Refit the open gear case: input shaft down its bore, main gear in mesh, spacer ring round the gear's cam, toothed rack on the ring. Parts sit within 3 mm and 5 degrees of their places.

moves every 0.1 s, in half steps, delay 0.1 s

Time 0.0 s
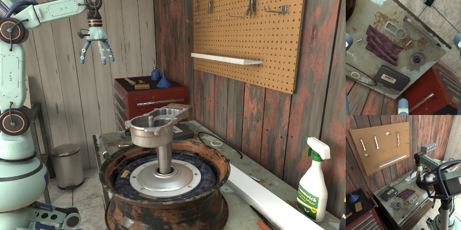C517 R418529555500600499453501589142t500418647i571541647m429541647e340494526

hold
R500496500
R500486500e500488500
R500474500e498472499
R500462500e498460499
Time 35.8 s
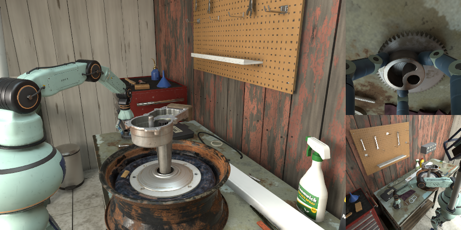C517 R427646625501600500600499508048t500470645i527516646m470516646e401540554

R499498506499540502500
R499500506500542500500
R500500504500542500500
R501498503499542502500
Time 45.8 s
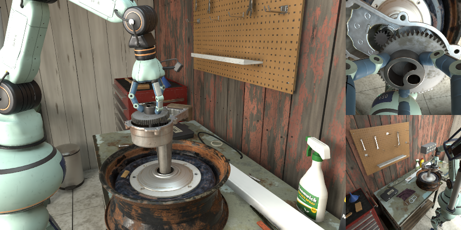C517 R487557440505600507450509414048t500470646i528517646m471518645e406463460

R498518499492500503500t499523490m543479470
R498516499t499525489i463481476m543478470
R498514499499500502500
Rt499526489i463480477m541479472
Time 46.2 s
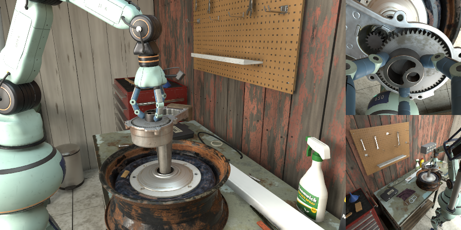C517 R487562440502600503450504414048t500469647i525520645m473518645e409464460

R498496499
Rt499526488i464479477m540480473
Rt499526488m541479472
hold
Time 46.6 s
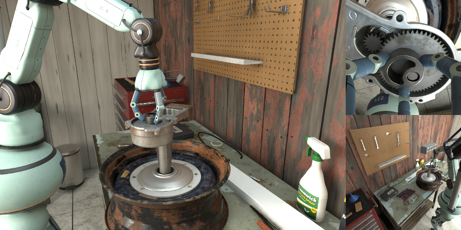C517 R487563440502600503450503414048t500469647i525520646m473518645e409465460

R499494497500502500500t499527488i464479477m542479470
R499494497500504500500
R501496498500506500500t499527487m541479471
R501496498500508500500t499528487i464479477m541479472
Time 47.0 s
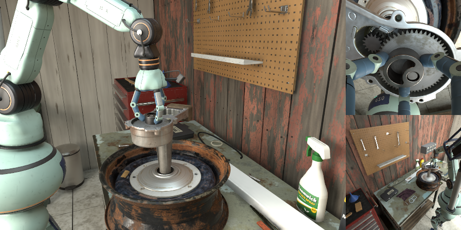C517 R487563440502600503447503415048t500468647i525519646m473517645e409465460

R501498498500506500500
R500500500500504500500
R498502499500504500500
R498502499t499528487i465478477
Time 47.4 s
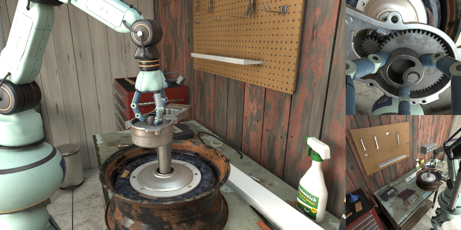C517 R487564439502600502444503417048t500468647i526519646m473517645e409465460

R498500499500504500500
R500496500500506500500t499529487
hold
R500494500
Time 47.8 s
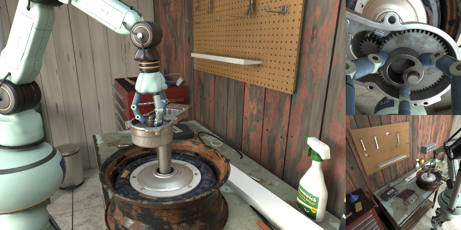C517 R487565439502600502441503419048t500468647i527518646m474518645e410465460

R500494500500494500500t499529486
R498494499500488500500
R498496499500488500500
R497496501500490500500t499530486i465478478m539478472
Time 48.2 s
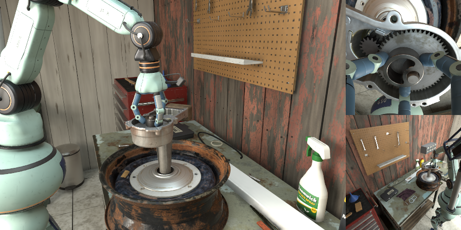C517 R487565439502600502447503415048t500468647i526518646m474518645e410465460

R497500501
R497506501
R498510499
R498508499
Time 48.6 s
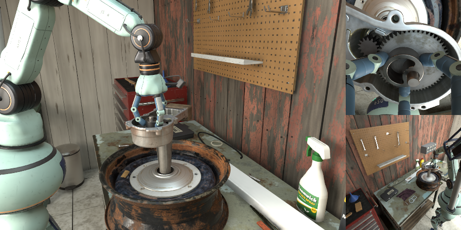C517 R487568439502600502449503414048t500468647i526518646m474517645e410466460

R497502501t499531486i466477478m539478473
Rt499531485
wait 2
R497506501t499517494i481487492m522488490
Rt500501500i499500500m501500500
Rt500498500i502501500m498501500
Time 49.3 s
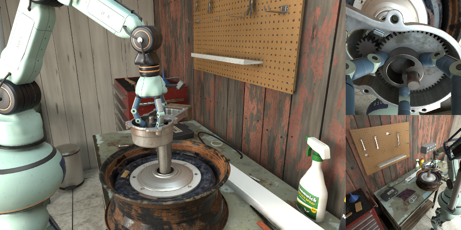C517 R487568439502600502449503414050t500466647i528518646m474517645e411466460

Rt500496500i503502500m497502500
R500504500m497502500
Rm498501500
Rm499500500
Ri501501500m501500500
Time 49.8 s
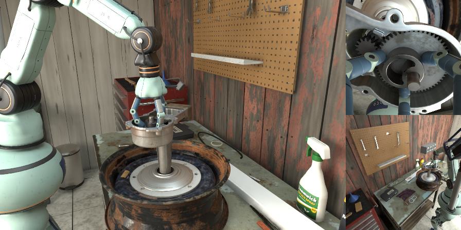C517 R487569439502600502449503414056t500463647i530520646m471519645e411466459

Rm501500500
hold
R500492500
R500476500i501501501
R500456500t500499500i501500501m498500501
R500444500i501499501m497500501
R500446500
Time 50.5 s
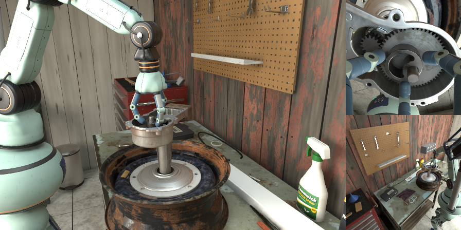C517 R487560439502600502449503414058t500462647i532520646m470519646e408464460

R500456500i501499500m498500501
R500472500m498500501
hold
hold
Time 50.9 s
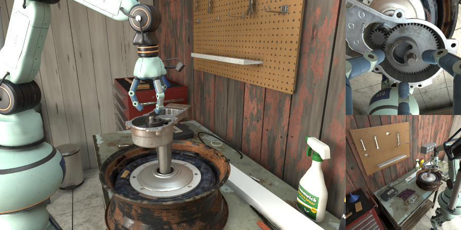C517 R487554439502600502449503414059t500462647i532519647m468519647e406463461

hold
B502501499
B506505497
B513511495
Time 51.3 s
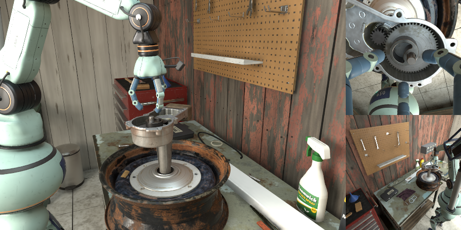C517 R487554440502600503448503414060t500462647i533519647m467519647e406463462

B520518492
B526523490
B531527488
B535530486
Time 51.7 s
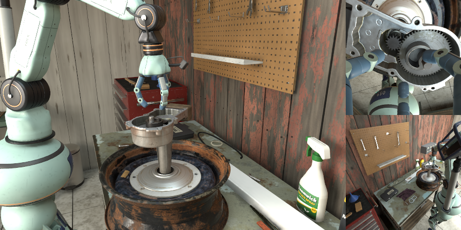C517 R491554450502600502446503416060t500462647i533519647m467519647e411463474

B538532484
B540533483
B541534483
B540534484
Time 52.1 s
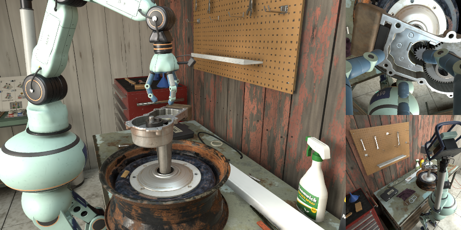C517 R499554465502600502442503419060t500462647i533519647m467519647e420463493

B538533485
B535531486
B532527487
B527522489
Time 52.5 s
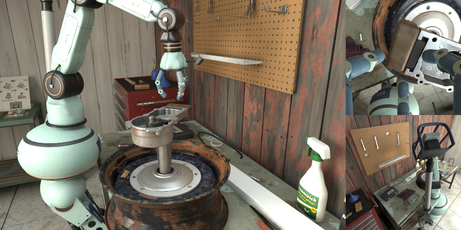C517 R506554479502600502438503421060t500462647i533519647m467519647e428463510

B521517491
B514512494
B507507497
hold
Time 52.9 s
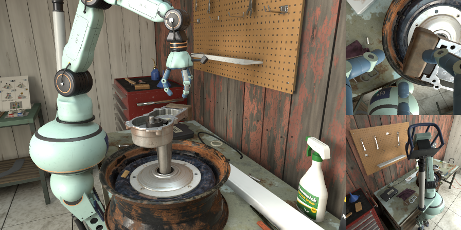C517 R510554485502600502437503423060t500462647i533519647m467519647e432463517

hold
hold
hold
hold
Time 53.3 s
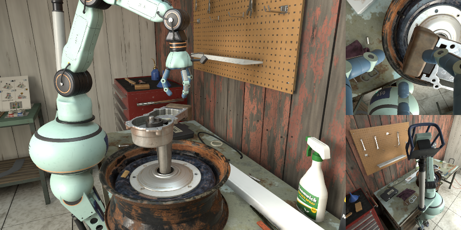C517 R509554484502600502437503423060t500462647i533519647m467519647e432463517

hold
hold
R510516522501490498500t500506500i495497500m505497500
R522534549499480497500t500512500i490494500m511494500
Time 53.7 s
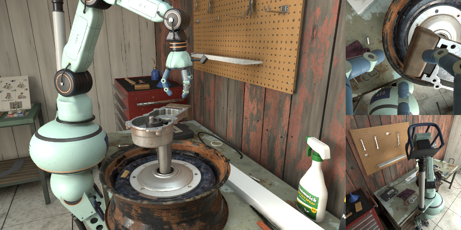C517 R510555486503600502439504421058t500463647i532519647m468519647e432463517

R531548571499472497500t500512500i490494500m511494500
R538556581500468496500t500513500i490494500m511494500
R537558583500464496500t500513500i490494500m511493500
R538558585501464494500t500512500i490494500m511493500
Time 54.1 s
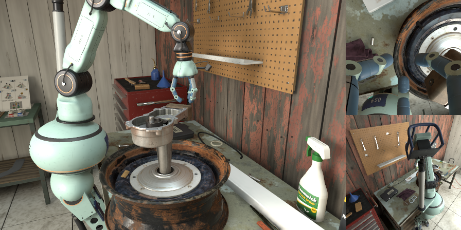C517 R518567503504600502460504409029t500479647i520512647m480512647e438466521

R538558585501466494500t500506500i489494500m510494500
R538560585501464494500t500506500i495497500m506497500
R538558585501464494500i495497500m504498500
R538560585498464495500t500508497i492495496m509495495
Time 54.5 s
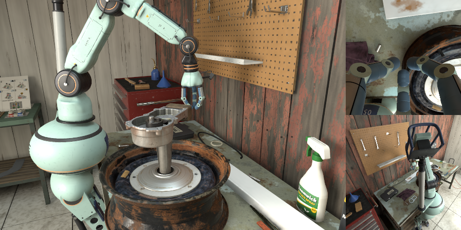C517 R526580522507600504486505401010t500488647i512507647m489506647e447471527

R538558585498466495500t500501499i498498499m501499499
R538558585499466493500i500499500
R538560585499464493500t500498501
R538558585499464493500i501501501
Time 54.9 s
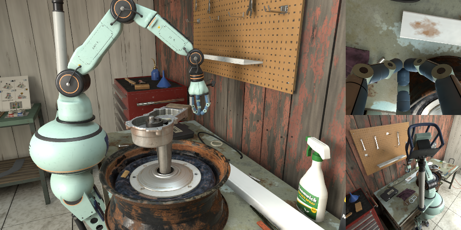C517 R534593541510599504513502401005t500489646i509505646m491505646e457479534

R538558585499466493500
R538560585499466493500
R539558584498464495500
R540558586496464494500
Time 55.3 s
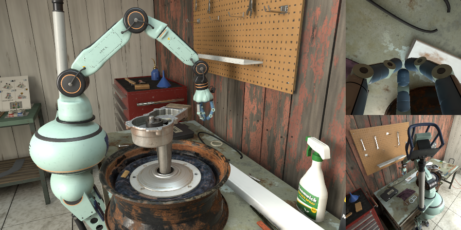C517 R543605559512599505538500408006t500489646i509505646m491505646e466490543

R540560586497466492500
R538560585497466492500
R539560584497466492500
R540562582497466492500
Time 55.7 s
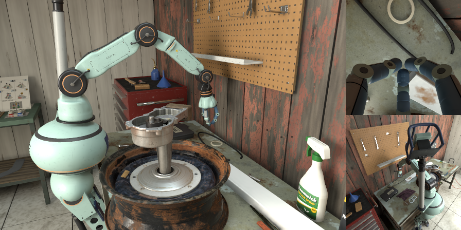C517 R551619578516599505561495421006t500489646i509505646m491505646e474506554

R538572572498470495500
R534580557498478495500
R526576534500488496500
R518560515501494498500
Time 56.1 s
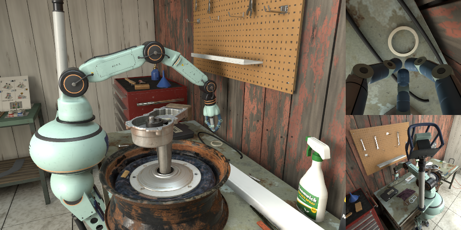C517 R558635591517598506573491432006t500489646i509505646m491505646e479525561

R507532503
hold
R500500500
hold
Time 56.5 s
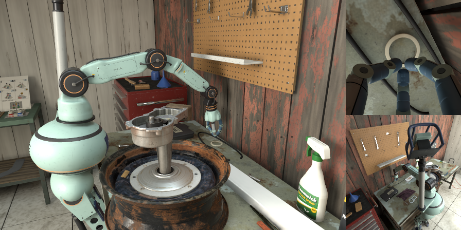C517 R559639592517598507574492433006t500489646i509505646m491505646e480530561

R503506499
R504526500
R505546502
R506552505501502498500
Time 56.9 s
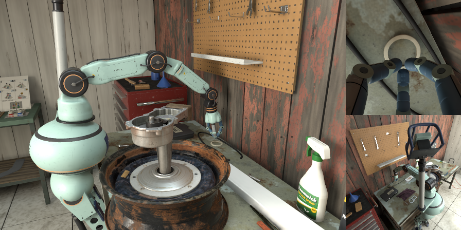C517 R560645592517598507574492433006t500489646i509505646m491505646e481535561

R505542502
R497530497500500500500
R486518492498500504500
R477508487498500505500
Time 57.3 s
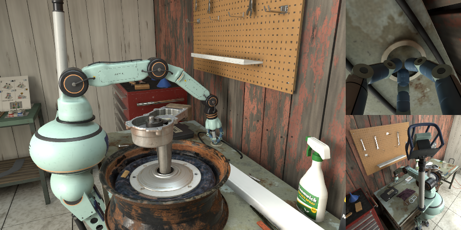C517 R559652591517598506573492433006t500489646i509505646m491505646e481540562

R472502483498500505500
R474502484498500505500
R477502487498500505500
R486502492
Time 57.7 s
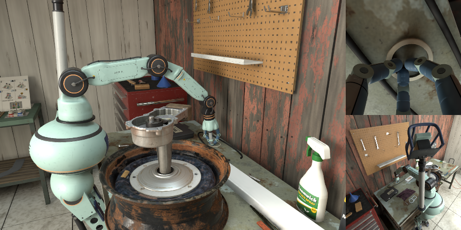C517 R553652588513599505574493433005t500490646i509505646m491505646e481536561

Rt500499501
R500500500t500498501
Rm499501501
Rt500491501i505503500m494503501
R500492500t500477500i516509500m484509500
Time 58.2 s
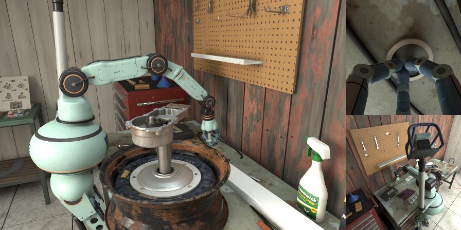C517 R553652588512599504574494433007t500488646i510506646m490506646e481535561

R500482500t500463498i525515500m470517499
R502478501t500467498i526515500m472516499
R504482502t500482500m481511500
R504490502t500496501m492505500
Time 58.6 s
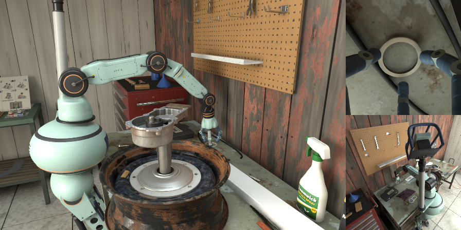C517 R553648588513599504574494433073t500452645i536521647m462522646e481532561

R502494501499500502500t500502501
R502498501i502501500
R504498502499500502500
R504498502498500504500t500501500
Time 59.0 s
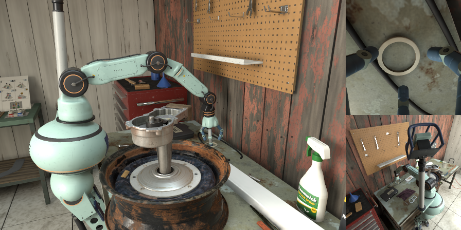C517 R554647588511599504574494433076t500453646i540523646m460523646e481533561

R504498502498500504500
R504500502500500504500
R502498501500500504500
R502498501498500504500
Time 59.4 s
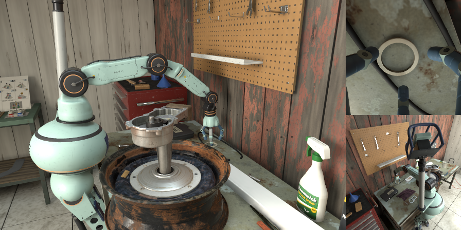C517 R554647588508600503574496433076t500454646i540523647m460523646e481536561

R504496502498498504500
R504498502498498505500
R504498502498500504500
R504498502498500504500
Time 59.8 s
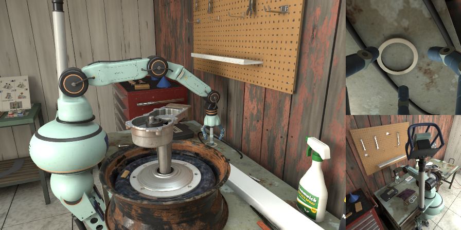C517 R555646588505600502574497433076t500454646i540523647m460523646e481539561

R504496502498500504500
R504498502498500504500
hold
R502500501499500502500
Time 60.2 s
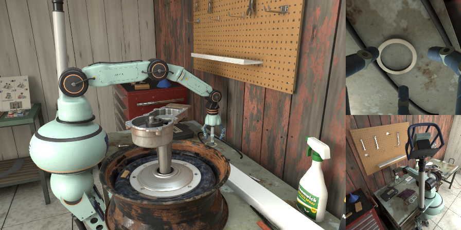C517 R556645589503600501575498433076t500454646i540523647m460523646e482542561

R502500501
hold
hold
R492514503500504504500
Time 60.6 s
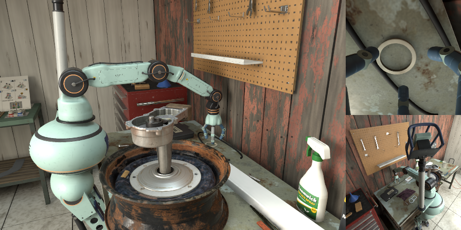C517 R556645589502600500575499433076t500454646i540523647m460523646e482543561

R484530506499508506500
R487534505499508502500
R495530502500504500500
R498516499
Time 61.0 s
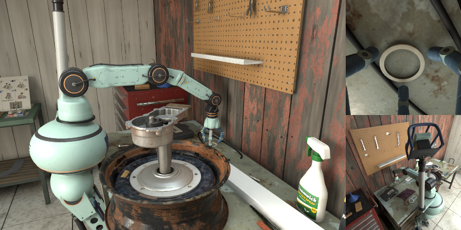C517 R553652590500600500571500430076t500454646i540523647m460523646e482548562

R500506500
hold
hold
R498500499t500505500i496498500m504498500
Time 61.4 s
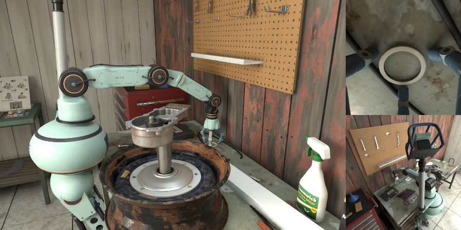C517 R553652590500600500571500430076t500454646i540523646m460523646e482548562

R498494499
Rt500505500
R500496500t500505500i496498500m504497500
Rt500505500i496497500m504498500
